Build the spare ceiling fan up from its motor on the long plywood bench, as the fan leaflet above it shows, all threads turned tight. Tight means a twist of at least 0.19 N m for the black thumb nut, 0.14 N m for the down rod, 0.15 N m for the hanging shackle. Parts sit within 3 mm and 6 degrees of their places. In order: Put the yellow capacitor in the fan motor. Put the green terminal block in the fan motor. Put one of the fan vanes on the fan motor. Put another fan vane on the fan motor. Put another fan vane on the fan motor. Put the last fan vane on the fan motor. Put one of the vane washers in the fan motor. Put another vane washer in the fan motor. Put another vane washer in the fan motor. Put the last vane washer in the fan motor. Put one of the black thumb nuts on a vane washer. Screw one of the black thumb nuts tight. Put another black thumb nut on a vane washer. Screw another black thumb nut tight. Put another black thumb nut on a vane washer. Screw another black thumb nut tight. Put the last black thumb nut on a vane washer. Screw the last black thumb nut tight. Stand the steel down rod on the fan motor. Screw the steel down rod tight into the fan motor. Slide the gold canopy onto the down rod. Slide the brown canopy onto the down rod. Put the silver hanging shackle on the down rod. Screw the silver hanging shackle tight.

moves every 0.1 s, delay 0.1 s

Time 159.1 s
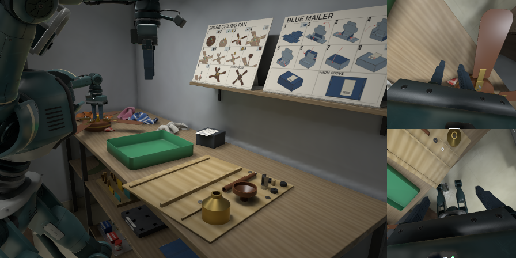C515 R471516441500600501511501401110e427475382 L370591622499600501408499539032e318544569

L541501448499510500500e500502500
L541501449499510500500e505501505
L542500449499509500500e510500510
L543500449499509499500e515500514
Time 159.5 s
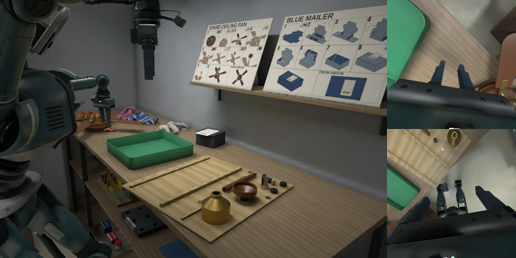C515 R471517441500600501511501401110e427475382 L385591603499600501414499550032e319544569

L542501448499510499500e519500517
L542500449499510499500e526498521
L542500449499510500500e536495526
L543500448499510500500e544495528
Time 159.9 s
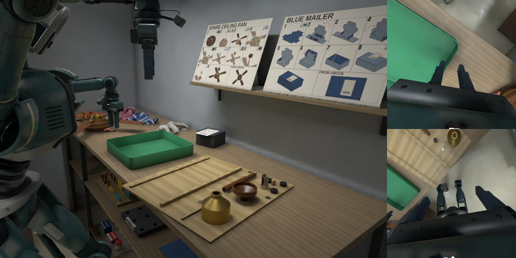C515 R471517441500600501511501401110e427475382 L405591578500600500422500563032e331543579

Re500501500 L543501448500510500500e552494528
L543500449500509499500
L542501448499509499500
L542499448499510499500
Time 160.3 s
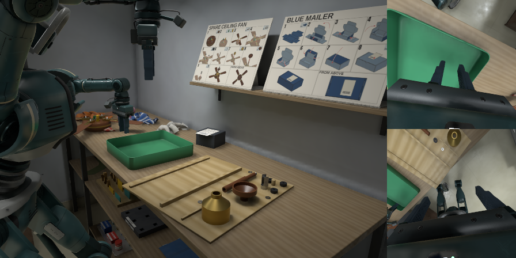C515 R471517441500600501511501401110e427475382 L423591557500600501432499573032e356539590

L542500447499510500500
L543500447499510500500
L543500448499510499500e579490490
L542499448499509499500e575488482
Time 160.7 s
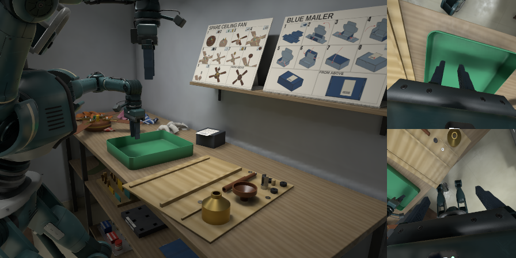C515 R471517441500600501511501401110e427475382 L440591535499600500443499582032e390535590

L542499448499509499500
L542500448499510500500
L542500448499510500500
L542499448500510499500
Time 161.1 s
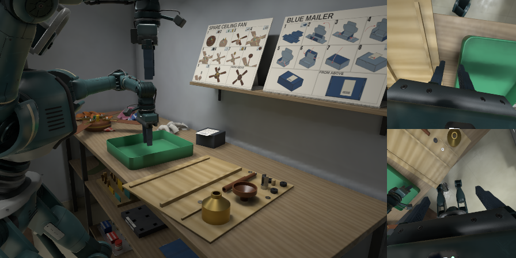C515 R471517441500600501511501401110e427475382 L457591514499600500455500589032e419532577

L542499448500510499500
L542500448499509499500e545498451
L542500448499509500500e539497449
L541500448499510500500
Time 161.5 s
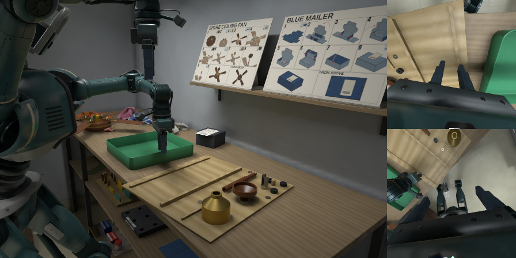C515 R471516441500600501511501401110e427475382 L473591495499600500466500594032e434532562

L541500448500510499500
L541501449500509499500
L539504452499509499500
L536509457499508499500
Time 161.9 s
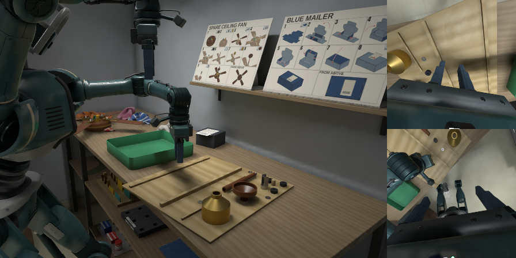C515 R471517441500600501511501401110e427475382 L491592471499600500481500598032e449534532

L531517463500507499500
L526524469500506499500
L521533476500505499500
L516538483500504499500
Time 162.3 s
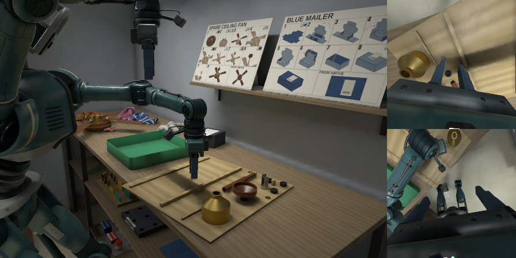C515 R471517441500600501511501401110e427475382 L502599458499600500489500599032e451538515

L510538490e497518475
L506533496
L503520500
L502508501
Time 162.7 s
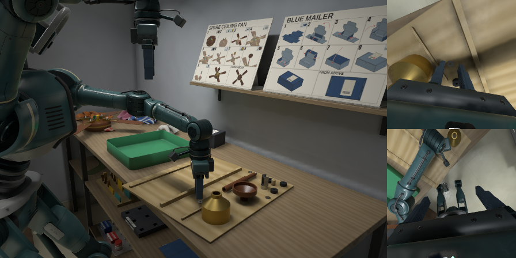C515 R471517441500600501511501401110e427475382 L505614454500600500492500600032e450546503

hold
L500500500
hold
L500500500
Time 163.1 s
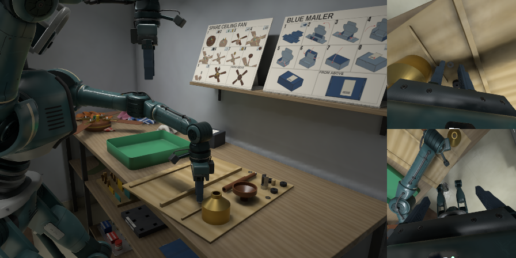C515 R471517441500600501511501401110e427475382 L505614454500600500492500600032e450547503

L501501500
L502509499
L503516498
L503512499
hold
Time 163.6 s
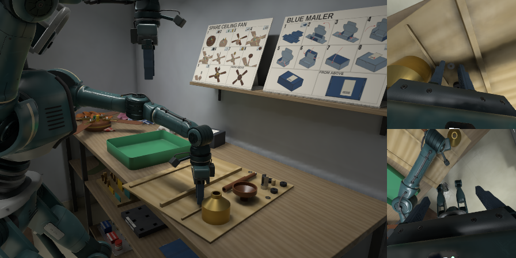C515 R471517441500600501511501401110e427475382 L506618454500600500492500600032e449549500

L500502500
hold
L500502500500500500468
hold
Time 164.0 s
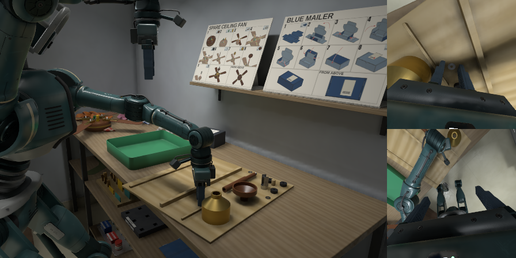C515 R471517441500600501511501401110e427475382 L506618454500600500492500600032e449549499

hold
hold
hold
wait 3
L500485501
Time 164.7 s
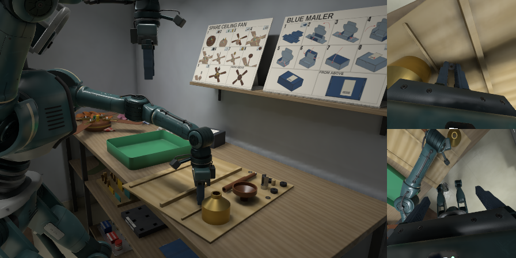C515 R471517441500600501511501401110e427475382 L506618454500600500492500600016e449549499

L499467503499499500500
L494452509500495500500
Re500500501 L487450516500491500500e505469536
L480456525500485500500e503470546
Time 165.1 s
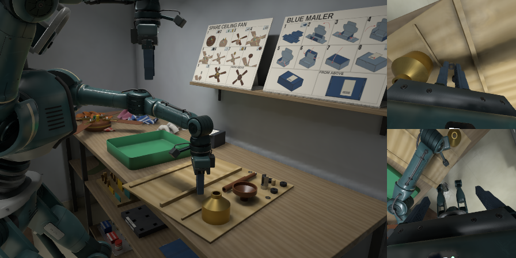C515 R471517441500600501511501401110e427475382 L504604456501600500487500599016e451540510

L474465534500480501500e497476555
L467477543500475501500
L462487548500472501500
L460494551500470501500
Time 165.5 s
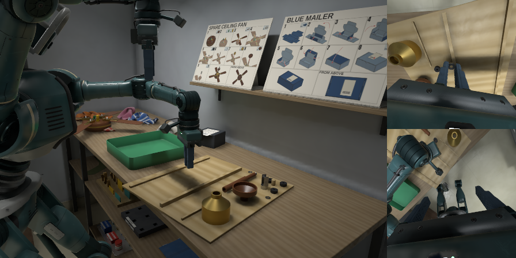C515 R471517441500600501511501401110e427475382 L492591471501600500458500591016e448532536

L460498551500470501500e475493560
L460500551500470501500
L460500551500470501500
L460500552500470501500
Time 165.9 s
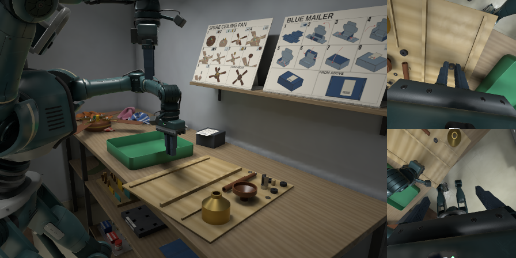C515 R471517441500600501511501401110e427475382 L475590492501600500424501564016e436531560

L460500552500469501500
L459500552500469501500
L459500551500470501500e445501542
L460500552500470501500e440501537
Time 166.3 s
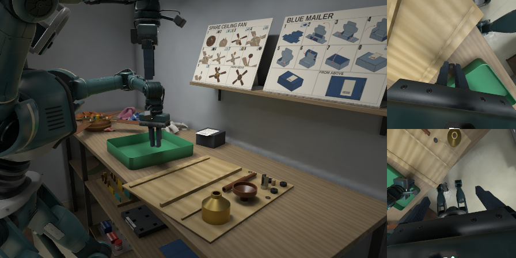C515 R471517441500600501511501401110e427475382 L458590514501600500403501525016e415531579

L460500552500470501500
L459500552501470500500
L459500552501469500500
L459500552500469501500
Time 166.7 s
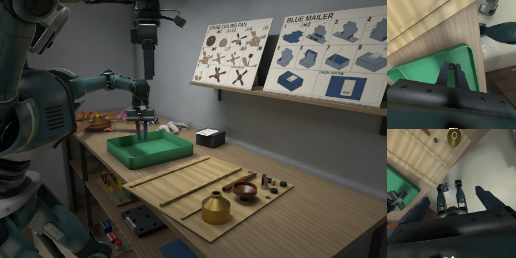C515 R471517441500600501511501401110e427475382 L441590535501600500402501482016e385535591

L459500552500470501500
L459500552500470501500
L459499551500470501500e427516487
L458499552500469501500e435516480
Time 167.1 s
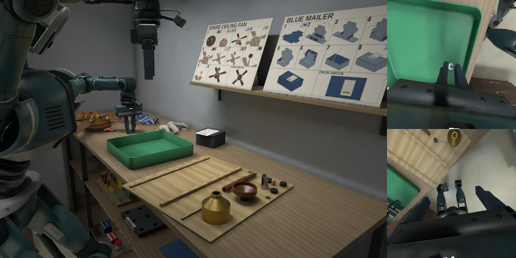C515 R471517441500600501511501401110e427475382 L424589557500600499419500442016e353540589

L459500552501469501500e441515477
L459500552501470501500
L458500551500470501500
L458499551500470500500e463496475
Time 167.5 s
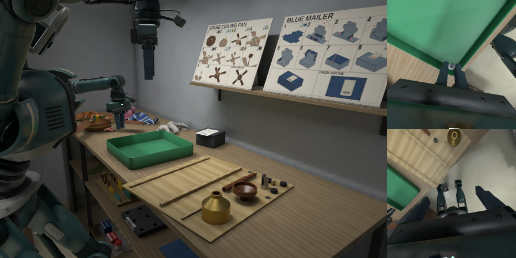C515 R471517441500600501511501401110e427475382 L409589575500600500447500415016e335545582

L459499552500470500500
L459499552501470500500
L459499551501470500500
L459499551500470501500e489501490
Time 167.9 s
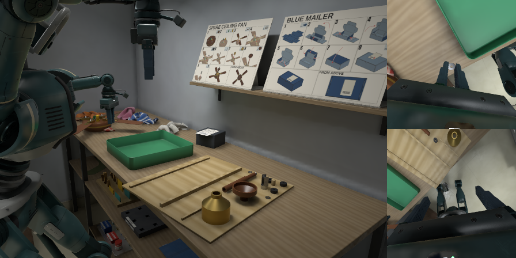C515 R471517441500600501511501401110e427475382 L392589597501600499488499401016e322543572

L460500551500470501500
L460500551500470500500
L459499551501470500500
L460499551501470500500
